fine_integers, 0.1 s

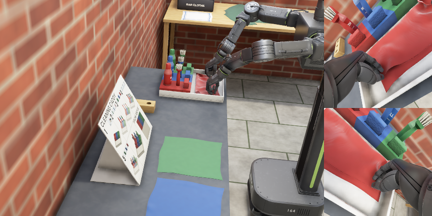R 559 -110 27, -14 1 -99, 99 0 -14, 4, tips 13 31 105, 20 47 105, 5 48 105, -8 34 55, -18 33 50. L 547 99 29, -14 -1 -99, -99 0 14, 3, tips 12 -31 104, 19 -48 105, 5 -47 105, -8 -34 55, -18 -33 50. Base. Camera 634 1998 996, 9 -86 -50, -99 -13 4
55949,-11026,2721,-21536,-21431,1417,421,1287,3068,10483,1961,4746,10515,524,4752,10538,-835,3387,5549,-1786,3292,5011,54687,9898,2866,21512,-21448,-1426,343,1207,-3142,10445,1949,-4753,10529,520,-4737,10501,-829,-3373,5532,-1816,-3266,5010,0,0,0

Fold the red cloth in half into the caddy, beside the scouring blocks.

55737,-11036,2764,-21523,-21421,1435,391,1302,3069,10486,2000,4711,10512,522,4700,10490,-873,3385,5576,-1717,3248,5017,54508,9868,2787,21510,-21440,-1453,372,1215,-3111,10454,1954,-4769,10535,513,-4737,10505,-835,-3380,5563,-1798,-3267,5022,-2,9,0
